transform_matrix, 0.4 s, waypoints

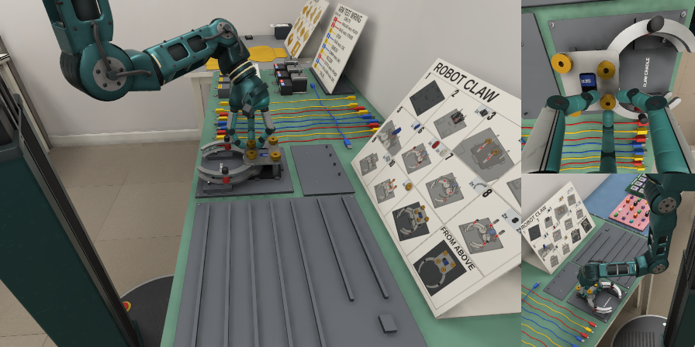R 353 -3 68, -1 -1 -100, -45 89 0, 30, tips 0 -23 152, 20 12 152, -20 12 152. Base. Camera 17 -581 446, 43 69 -58, 84 -54 -2
matrix: -0.891 -0.453 -0.006 0.353 -0.453 0.891 -0.005 -0.003 0.008 -0.002 -1.000 0.068; gripper: 0.030; thumb: 0.000 -0.023 0.152; index: 0.020 0.012 0.152; middle: -0.020 0.012 0.152
base: 0.000 0.000 0.000

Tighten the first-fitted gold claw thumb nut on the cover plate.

matrix: -0.930 -0.367 0.002 0.354 -0.367 0.930 -0.005 -0.003 0.000 -0.005 -1.000 0.068; gripper: 0.021; thumb: 0.000 -0.019 0.152; index: 0.017 0.010 0.152; middle: -0.017 0.010 0.152
base: 0.000 0.000 0.001
